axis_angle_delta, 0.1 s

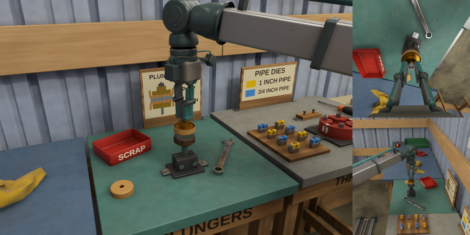R 504 -626 158, 0 0 -100, -37 93 0, 16. Camera 743 -51 401, -33 -87 -38, -93 36 -2

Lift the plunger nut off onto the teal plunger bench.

position: -0.1 0.1 0.2; rotation: 0.00 0.00 1.00 31.0; gripper: 0.0
